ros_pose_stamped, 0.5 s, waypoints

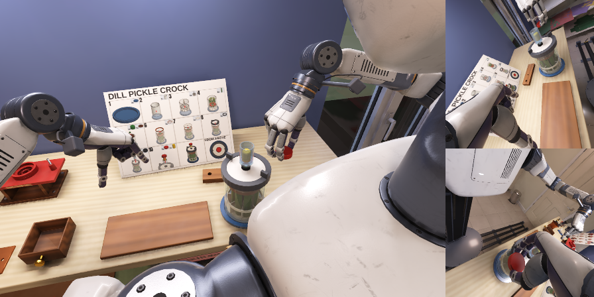R 373 -109 237, 0 -1 -100, -31 95 -1, 34, tips 15 22 124, 25 71 125, 5 71 125, -10 42 56, -22 42 51. L 486 265 217, 0 0 -100, -39 92 0, 69, tips 15 12 123, 15 -101 125, 7 -43 74, -10 -40 66, -22 -39 59. Base. Camera 2 203 621, 72 -29 -63, -39 -92 -2
right_pose: {position: {x: 0.3731, y: -0.1090, z: 0.2369}, orientation: {x: 0.159, y: -0.987, z: 0.003, w: 0.002}}
right_gripper: {position: 0.0341}
right_thumb: {thumb_x: 0.0153, thumb_y: 0.0219, thumb_z: 0.1242}
right_index: {index_x: 0.0245, index_y: 0.0708, index_z: 0.1254}
right_middle: {middle_x: 0.0055, middle_y: 0.0713, middle_z: 0.1250}
right_ring: {ring_x: -0.0104, ring_y: 0.0418, ring_z: 0.0563}
right_little: {little_x: -0.0218, little_y: 0.0416, little_z: 0.0512}
left_pose: {position: {x: 0.4864, y: 0.2650, z: 0.2169}, orientation: {x: 0.198, y: -0.980, z: 0.001, w: 0.000}}
left_gripper: {position: 0.0694}
left_thumb: {thumb_x: 0.0150, thumb_y: 0.0120, thumb_z: 0.1231}
left_index: {index_x: 0.0153, index_y: -0.1013, index_z: 0.1251}
left_middle: {middle_x: 0.0066, middle_y: -0.0434, middle_z: 0.0738}
left_ring: {ring_x: -0.0099, ring_y: -0.0401, ring_z: 0.0661}
left_little: {little_x: -0.0216, little_y: -0.0394, little_z: 0.0592}
base: {forward: 0.0000, left: 0.0000, turn_left: 0.000}

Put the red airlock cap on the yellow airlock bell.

right_pose: {position: {x: 0.4089, y: -0.0277, z: 0.2845}, orientation: {x: 0.158, y: -0.987, z: 0.002, w: 0.002}}
right_gripper: {position: 0.0195}
right_thumb: {thumb_x: 0.0183, thumb_y: 0.0558, thumb_z: 0.1123}
right_index: {index_x: 0.0221, index_y: 0.0529, index_z: 0.1205}
right_middle: {middle_x: 0.0054, middle_y: 0.0546, middle_z: 0.1191}
right_ring: {ring_x: -0.0105, ring_y: 0.0418, ring_z: 0.0565}
right_little: {little_x: -0.0214, little_y: 0.0417, little_z: 0.0512}
left_pose: {position: {x: 0.4863, y: 0.2650, z: 0.2168}, orientation: {x: 0.199, y: -0.980, z: 0.001, w: 0.000}}
left_gripper: {position: 0.0695}
left_thumb: {thumb_x: 0.0150, thumb_y: 0.0112, thumb_z: 0.1230}
left_index: {index_x: 0.0157, index_y: -0.1048, index_z: 0.1241}
left_middle: {middle_x: 0.0066, middle_y: -0.0441, middle_z: 0.0730}
left_ring: {ring_x: -0.0099, ring_y: -0.0401, ring_z: 0.0662}
left_little: {little_x: -0.0214, little_y: -0.0395, little_z: 0.0592}
base: {forward: 0.0000, left: -0.0002, turn_left: 0.000}
